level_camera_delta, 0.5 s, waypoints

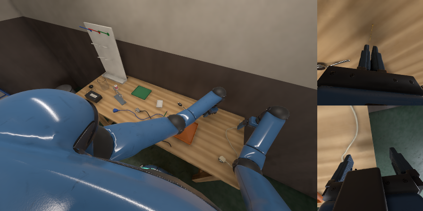R 587 652 293, 6 100 5, 89 -3 -46, 94. L 341 659 421, 0 100 0, 24 0 -97, 8. Base. Camera 713, 0 79 61, 100 0 0

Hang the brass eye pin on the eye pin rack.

R500500500 L499529501500500500501 B500500500
